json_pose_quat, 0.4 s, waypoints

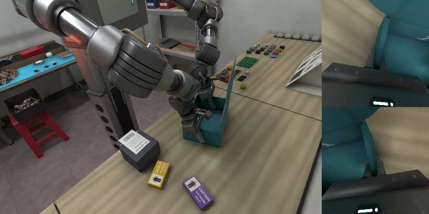R 499 -107 31, 40 3 -92, 7 -100 0, 9. L 485 122 31, 39 3 -92, 7 -100 0, 9. Base. Camera 633 -569 596, -44 65 -62, 87 48 -12
{"right": {"position": [0.499, -0.107, 0.031], "rotation": [0.008, -0.979, -0.034, -0.202], "gripper": 0.009}, "left": {"position": [0.485, 0.122, 0.031], "rotation": [0.009, -0.979, -0.034, -0.199], "gripper": 0.009}, "base": [0.000, 0.000, 0.000]}

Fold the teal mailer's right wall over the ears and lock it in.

{"right": {"position": [0.498, -0.108, 0.045], "rotation": [0.007, -0.978, -0.034, -0.208], "gripper": 0.040}, "left": {"position": [0.482, 0.121, 0.045], "rotation": [0.007, -0.977, -0.034, -0.209], "gripper": 0.040}}
